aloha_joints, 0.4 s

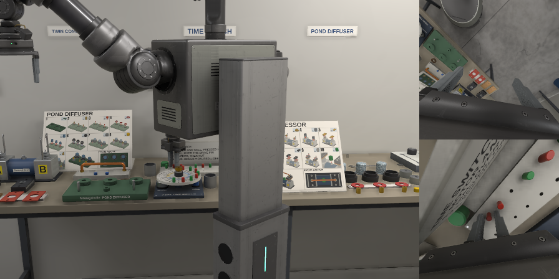R joints 83 15 -125 65 -54 9 38, 597 -218 35, 0 0 -100, -96 -28 0, 23. L joints -14 136 18 107 -73 42 127, 417 477 481, 0 0 -100, 0 100 0, 110. Torso joints 826. Base. Camera -899 822 587, 74 -63 -23, -64 -77 0
[-0.246, 2.382, 0.321, 1.861, -1.269, 0.732, 2.217, 1.00, 1.456, 0.262, -2.182, 1.131, -0.940, 0.153, 0.665, 0.21, 0.826, 0.000, 0.000, 0.000]

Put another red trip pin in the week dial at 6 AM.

[-0.246, 2.382, 0.321, 1.861, -1.269, 0.732, 2.217, 1.00, 1.455, 0.261, -2.183, 1.129, -0.940, 0.154, 0.664, 0.00, 0.826, 0.000, 0.000, 0.000]
